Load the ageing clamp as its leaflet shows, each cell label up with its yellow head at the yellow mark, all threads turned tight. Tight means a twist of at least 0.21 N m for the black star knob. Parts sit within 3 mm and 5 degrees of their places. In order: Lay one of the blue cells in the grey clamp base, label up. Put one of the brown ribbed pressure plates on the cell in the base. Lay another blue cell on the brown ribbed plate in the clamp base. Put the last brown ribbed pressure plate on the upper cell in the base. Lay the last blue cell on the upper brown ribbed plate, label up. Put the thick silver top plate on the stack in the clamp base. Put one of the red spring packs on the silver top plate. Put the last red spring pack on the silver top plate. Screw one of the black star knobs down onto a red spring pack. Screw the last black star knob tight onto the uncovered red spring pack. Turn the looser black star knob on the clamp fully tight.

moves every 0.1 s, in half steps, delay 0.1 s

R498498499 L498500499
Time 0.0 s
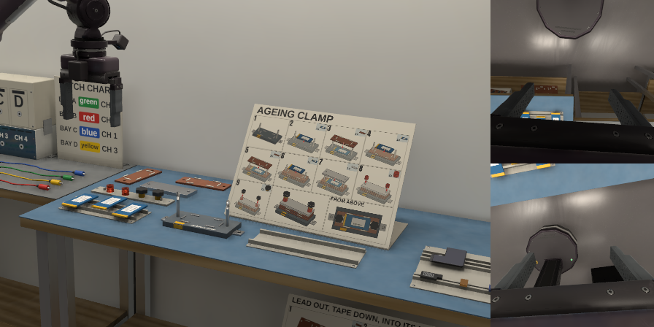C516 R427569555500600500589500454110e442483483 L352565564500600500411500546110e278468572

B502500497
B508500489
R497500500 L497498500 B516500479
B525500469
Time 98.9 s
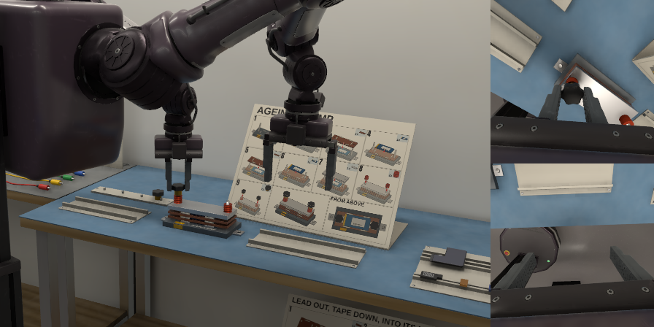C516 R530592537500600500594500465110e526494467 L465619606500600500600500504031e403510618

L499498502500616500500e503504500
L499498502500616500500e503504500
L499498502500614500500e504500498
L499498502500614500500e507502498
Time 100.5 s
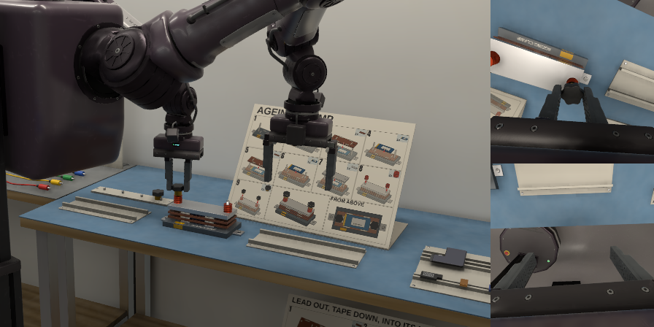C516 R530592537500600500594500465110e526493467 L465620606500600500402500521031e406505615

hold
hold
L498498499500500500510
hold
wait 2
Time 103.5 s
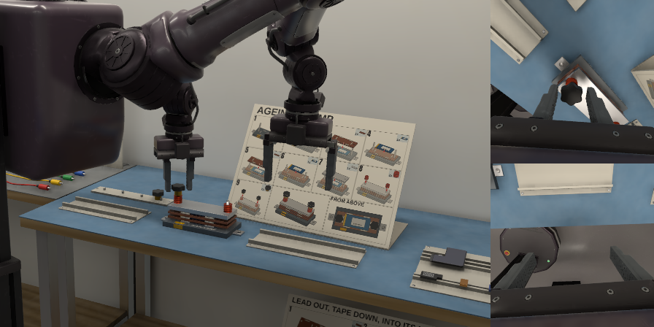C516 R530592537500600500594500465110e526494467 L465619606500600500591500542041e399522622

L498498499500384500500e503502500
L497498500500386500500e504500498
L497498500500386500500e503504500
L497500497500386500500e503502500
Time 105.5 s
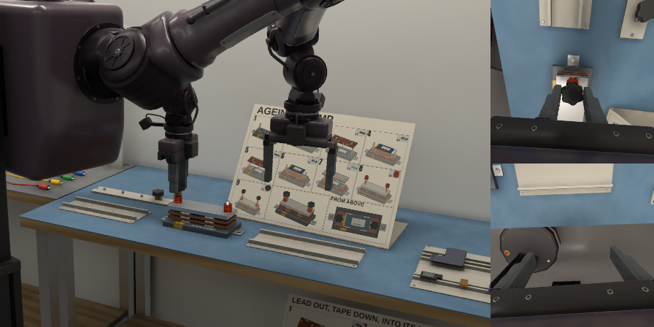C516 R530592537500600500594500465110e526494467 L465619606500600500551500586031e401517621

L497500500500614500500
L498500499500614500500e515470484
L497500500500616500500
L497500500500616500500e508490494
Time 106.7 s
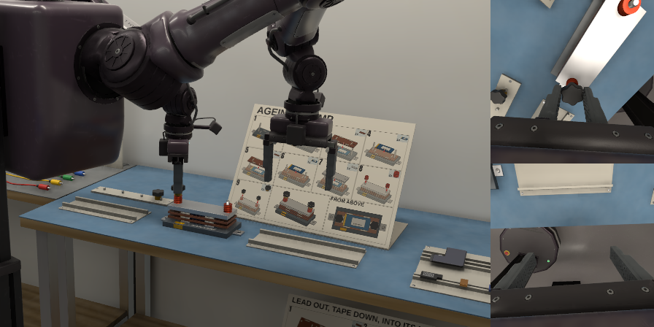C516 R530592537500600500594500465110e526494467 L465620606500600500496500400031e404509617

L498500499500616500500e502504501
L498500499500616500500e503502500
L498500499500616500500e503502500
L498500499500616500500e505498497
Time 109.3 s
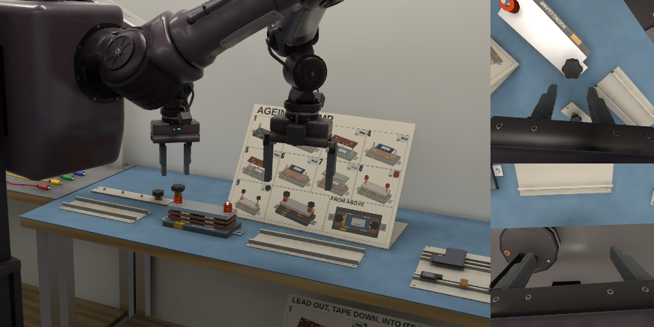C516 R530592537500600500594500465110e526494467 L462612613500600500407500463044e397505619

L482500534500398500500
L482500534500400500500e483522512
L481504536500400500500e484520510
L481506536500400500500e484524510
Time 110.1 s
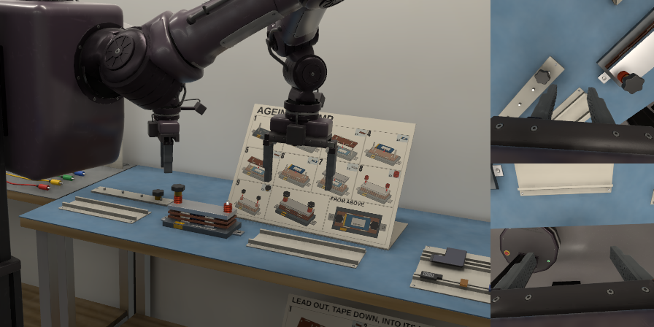C516 R530592537500600500594500465110e526494467 L456613628500600500526500403044e386516624

L482508534500398500500
L482508534500400500500
L482506532500406500500
L483506530500414500500e499510502
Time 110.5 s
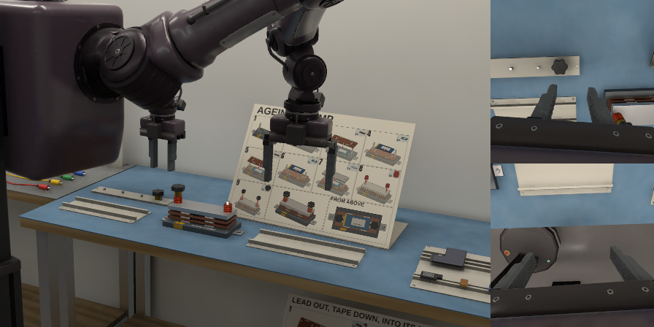C516 R530592537500600500594500465110e526494467 L452616637500600499590500457044e383521626

L487504523500432500500e507492498
L493500515500454500500
L495500506500476500500
hold
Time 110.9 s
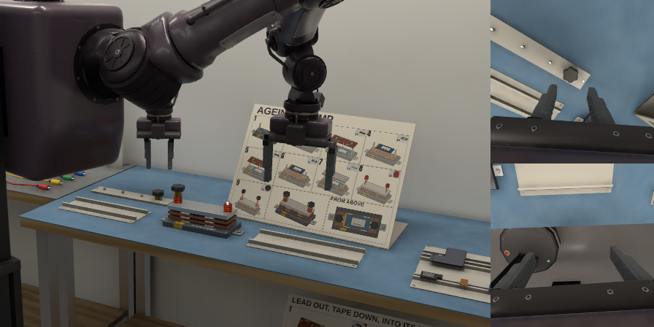C516 R530592537500600500594500465110e526494467 L449617642500600499600500505044e382521626

hold
hold
L497522497
L497546497502500501500
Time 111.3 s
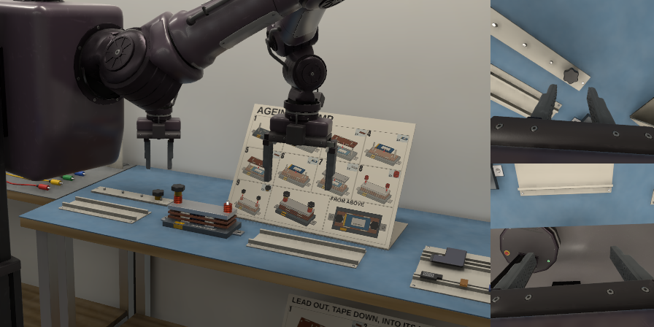C516 R530592537500600500594500465110e526494467 L449617643500600500599500512044e381522626

L494558498
L496554499
L496544499
L498534499501500498500
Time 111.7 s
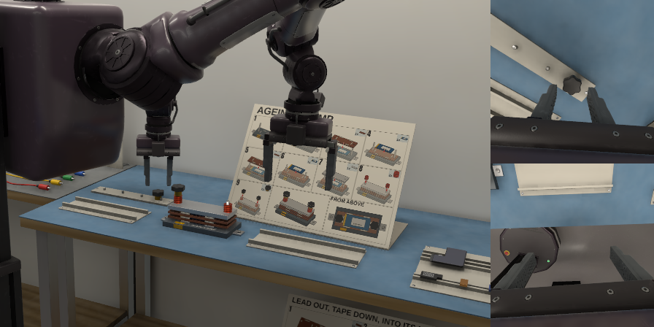C516 R530592537500600500594500465110e526494467 L448630643499600500599501512044e383527626

L498526499
L497520497
L498512499
hold
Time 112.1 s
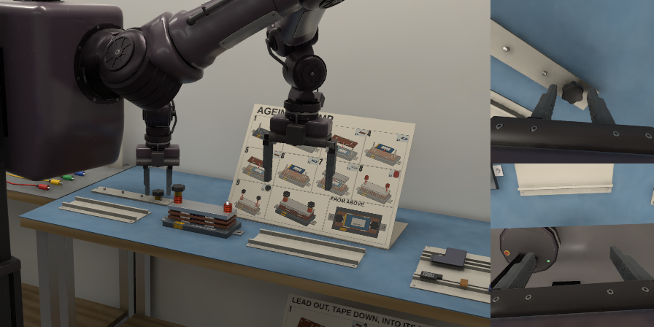C516 R530592537500600500594500465110e526494467 L448635643500600500599500512044e384531626

hold
L498496499500500500479
hold
L498498499
hold
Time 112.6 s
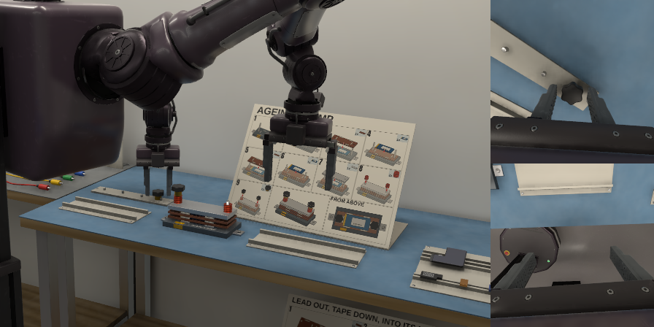C516 R530592537500600500594500465110e526494467 L449635643500600500599500512044e385531626

hold
hold
hold
hold
L501476496500498500500
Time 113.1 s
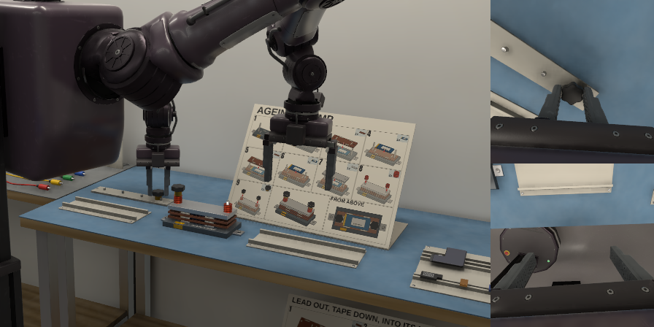C516 R530592537500600500594500465110e526494467 L449635643500600500599500512032e385531626

L506454489500490500500
L524440471500466500500
L541436453500440500500e524482496
L556428438500422500500e544462490
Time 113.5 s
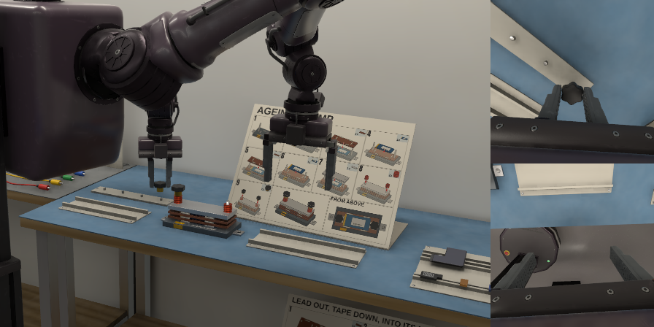C516 R530592537500600500594500465110e526494467 L451627640500600500597500524032e384528626

L564428428498412499500e558448483
L566436425498406499500e566450476
L568448424499404502500e572460471
L568470424500402500500e578478468
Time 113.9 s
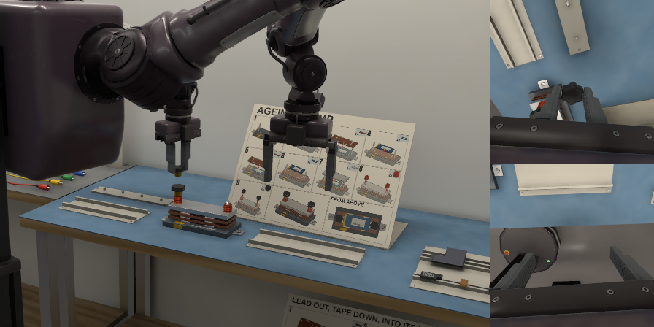C516 R530592537500600500594500465110e526494467 L465612625500600500563499578032e395518623

L569490425500400500500e576496467
L568500424498402499500e574500463
L566500425498402499500e574498457
L563498430500406497500e570506456
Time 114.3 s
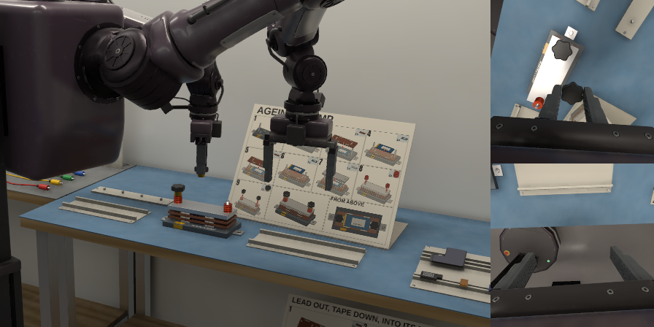C516 R530592537500600500594500465110e526494467 L481609609499600500494500600032e411515616

L556498435500416497500e563516458
L543498450500436497500
L529498467500456500500
L511500483500476500500
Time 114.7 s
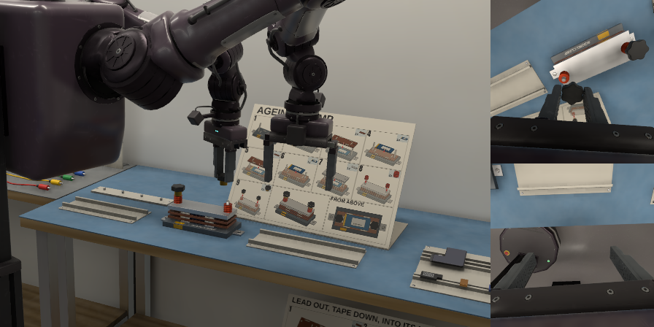C516 R530592537500600500594500465110e526493467 L494609595500600500437500578032e423517607

hold
L496498499
hold
hold
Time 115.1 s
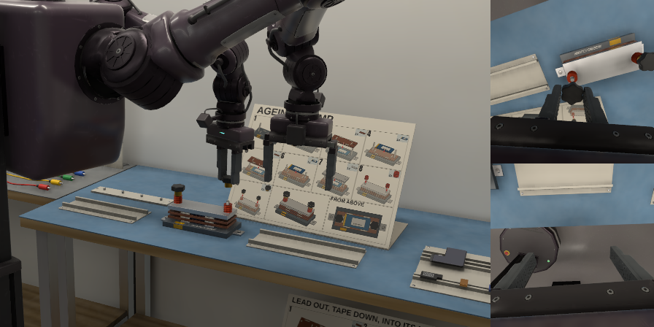C516 R530592537500600500594500465110e526493468 L496609593500600500429500571032e426518606

hold
L497512500
L499528502
L497536500
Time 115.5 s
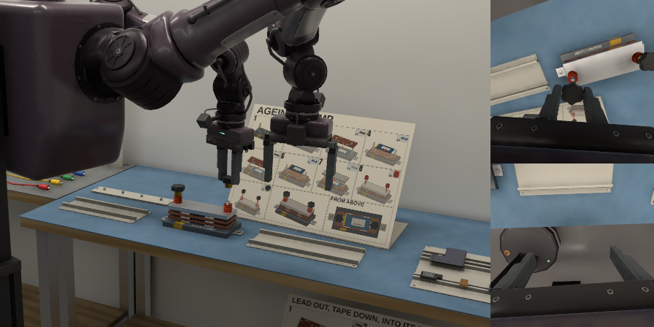C516 R530592537500600500594500465110e526493467 L496610593500600500429500571032e426519606

L497536500
L496530499
L497518500
L497508500
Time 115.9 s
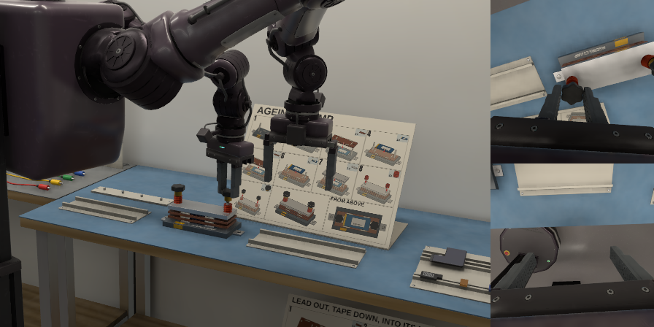C516 R530592537500600500594500465110e526493467 L496618593500600500429499571032e427524606

hold
hold
hold
L498500499498526499500
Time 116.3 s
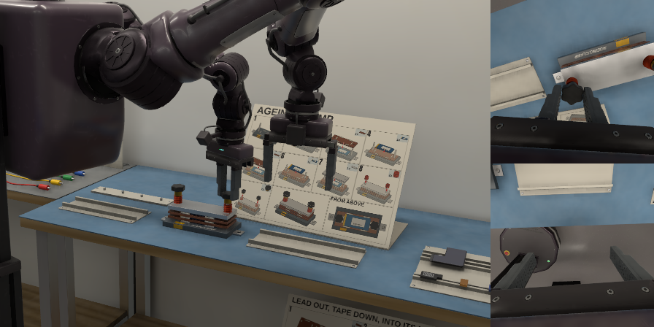C516 R530592537500600500594500465110e526493468 L496619593500600500429500571032e427524605

L498500499498556499500e508486491
L498500499501584498500
L498500499501604498500
L498500499500610500500e508470484
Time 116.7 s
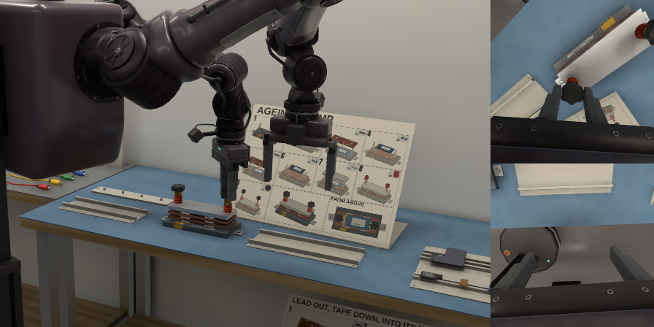C516 R530592537500600500594500465110e526493468 L496619593500600500471500596032e428521604

L498500499500612500500
L497500500500614500500
L497500500500614500500
L497500500500612500500
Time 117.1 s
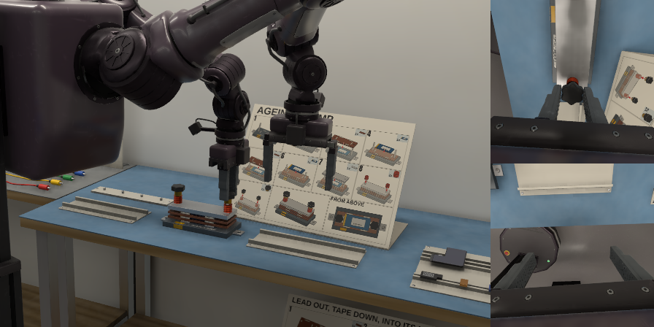C516 R530592537500600500594500465110e526493468 L496619593500600500553500584032e429514601

L497500500500612500500e506498492
L497500500500612500500e503508500
L497500500500614500500e503508500
L497500500500614500500e505504497
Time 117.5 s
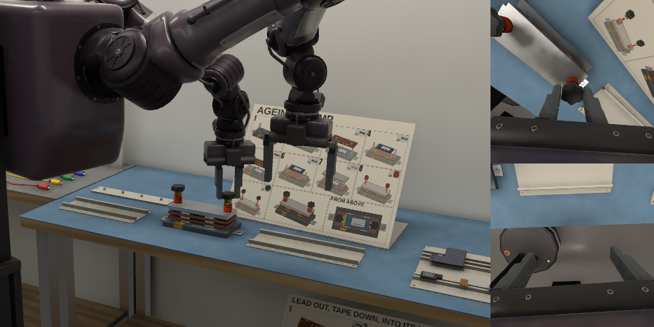C516 R530592537500600500594500465110e526493468 L496619593500600500599500515032e429512600

L497500500500612500500e507504495
L497500500500612500500e505500494
L500500500500614500500e504502495
L500500500501614498500e504506498
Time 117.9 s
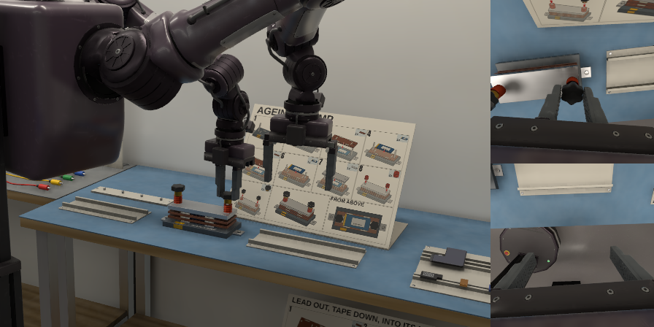C516 R530592537500600500594500465110e526493468 L496619593500600500575500434032e429511599

L500500500501614498500e503508500
L500500500500612500500e503508500
L500500500501612498500e503506500
L500500500501614498500e504504498
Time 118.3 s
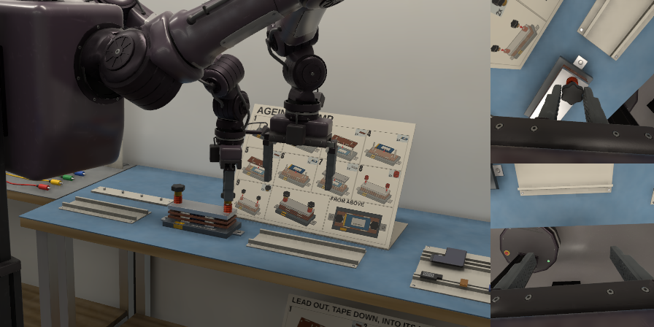C516 R530592537500600500594500465110e526494468 L495619593500600500499500400032e429512600

L500500500500614500500e503502497
L498500499501612498500e504500495
L498500499501612498500e503502497
L498500499500614500500e504506498
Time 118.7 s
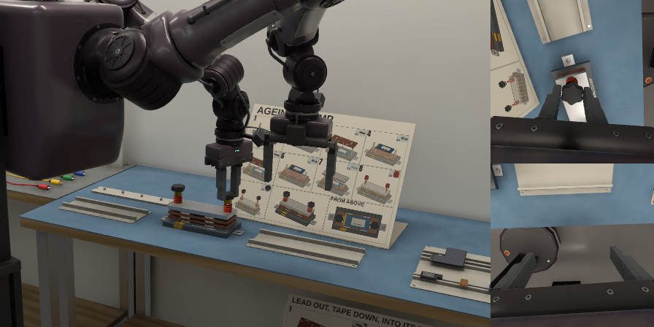C516 R530592537500600500594500465110e526494468 L496619593500600500423500436032e429511599

L498500499500610500500
L498500499501592498500
L498500499500568500500
L498500499500538500500
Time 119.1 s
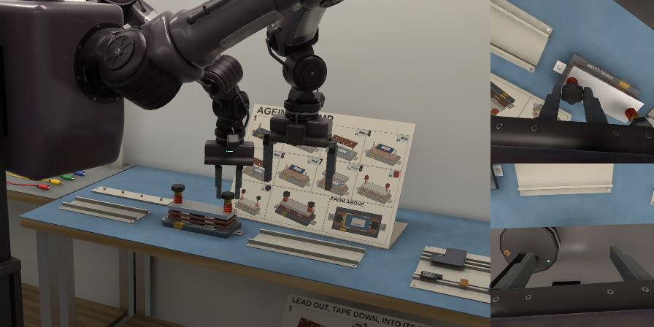C516 R530592537500600500594500465110e526493467 L496619593500600500400500505032e430509598

hold
hold
L497498500
hold
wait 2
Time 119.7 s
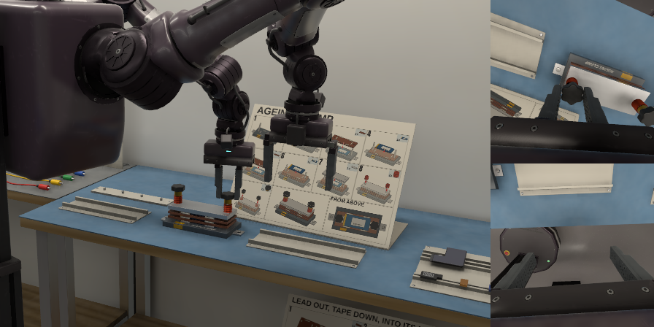C516 R530592537500600500594500465110e526493468 L496619593500600500401500516032e430508597

L497498500500500500510
hold
hold
hold
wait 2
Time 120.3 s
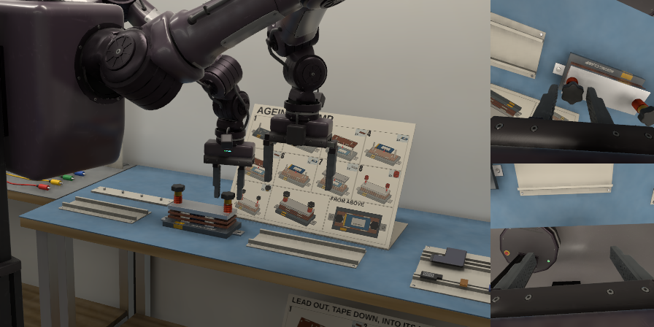C516 R530592537500600500594500465110e526493467 L496619593500600500401500516042e430508597

L497500497500498500500
L497500497500480500500
L498500499498454499500
L497500500498426499500
L497500500500402500500
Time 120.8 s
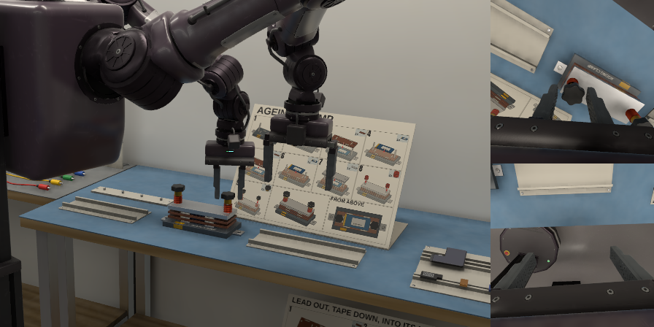C516 R530592537500600500594500465110e526493467 L496619593500600500400500491042e430509598

L497498500500392500500
L496498499500392500500
L496500499500390500500
L497500500500390500500
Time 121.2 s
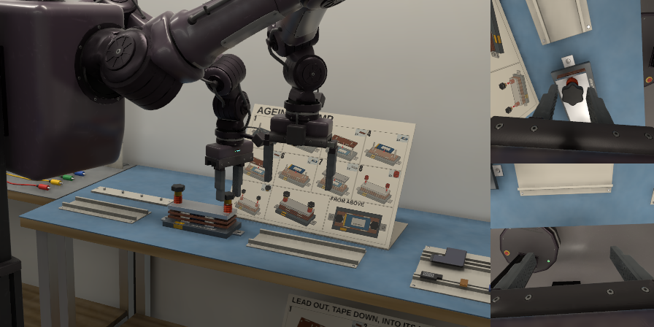C516 R530592537500600500594500465110e526493467 L496619593500600500438500422042e428516602

L497498500500392500500
L498498499500392500500
L497498500500390500500
L496500499502390501500e505514497
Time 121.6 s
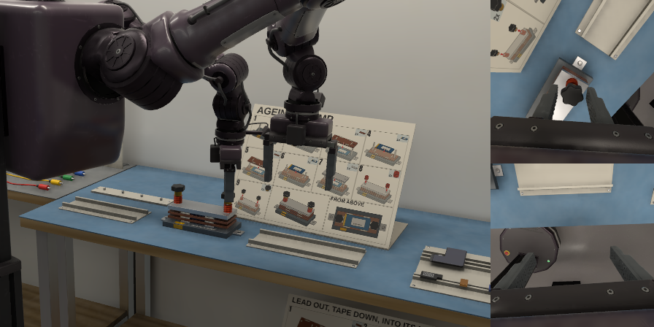C516 R530592537500600500594500465110e526493467 L496619593500600500516500401042e427523605

L496500499502390501500e504500495
L498498499500392500500e503498497
L497498500500392500500e501496498
L497498500500390500500e505504497
